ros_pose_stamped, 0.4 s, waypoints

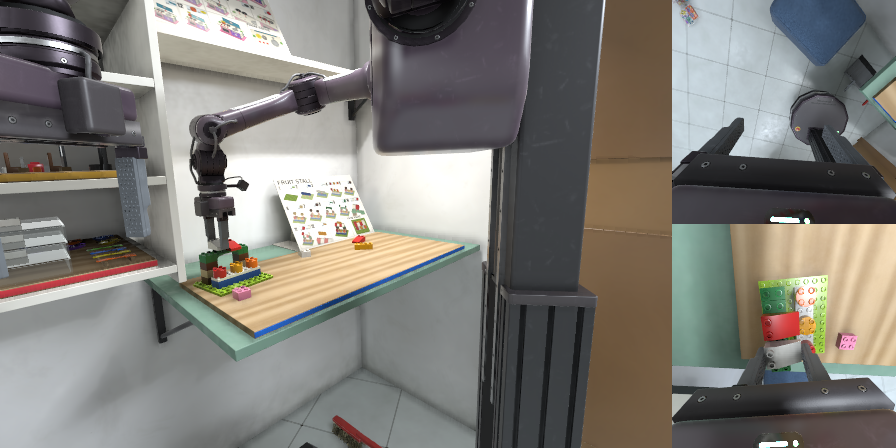R 559 -191 122, 0 0 -100, -89 46 0, 47. L 348 351 259, 0 0 -100, 0 -100 0, 110. Base. Camera 100 560 308, 19 -97 -17, -98 -19 -4
right_pose: {position: {x: 0.5592, y: -0.1914, z: 0.1218}, orientation: {x: 0.519, y: -0.855, z: 0.000, w: 0.001}}
right_gripper: {position: 0.0468}
left_pose: {position: {x: 0.3479, y: 0.3514, z: 0.2589}, orientation: {x: 1.000, y: 0.000, z: -0.001, w: 0.001}}
left_gripper: {position: 0.1100}
base: {forward: 0.0000, left: 0.0000, turn_left: 0.000}

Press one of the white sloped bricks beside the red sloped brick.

right_pose: {position: {x: 0.5573, y: -0.1962, z: 0.1098}, orientation: {x: 0.519, y: -0.854, z: 0.000, w: 0.001}}
right_gripper: {position: 0.0369}
left_pose: {position: {x: 0.3478, y: 0.3512, z: 0.2589}, orientation: {x: 1.000, y: 0.000, z: -0.001, w: 0.001}}
